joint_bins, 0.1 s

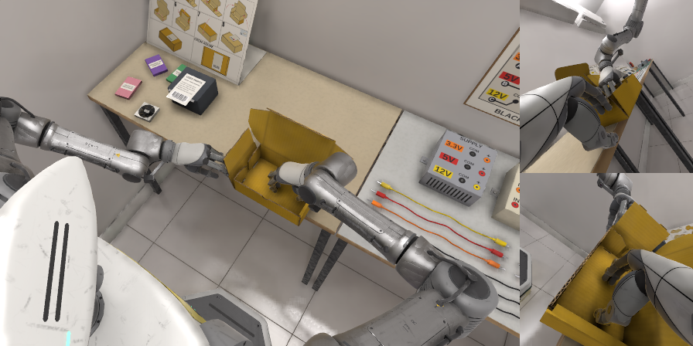R joints 55 42 -76 108 74 -45 -19, 532 -17 818, 1 1 -100, -2 100 1, 55, tips 13 15 134, 26 87 135, 7 87 135, -11 43 71. L joints 26 70 -76 118 47 19 -1, 473 174 837, 29 -59 -76, -33 68 -66, 44, tips 14 -20 134, 26 -79 135, 7 -82 135, -11 -44 71. Torso joints 755. Base. Camera 122 -209 1751, 40 28 -88, 55 -84 -2

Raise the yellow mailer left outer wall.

128 128 128 128 128 128 128 128 128 128 128 128 128 128 128 128 128 128 128 128 152 128 106 124 116 129 145 112 128 128 128 128 128 128 128 128 128 128 128 128 128 128 128 128
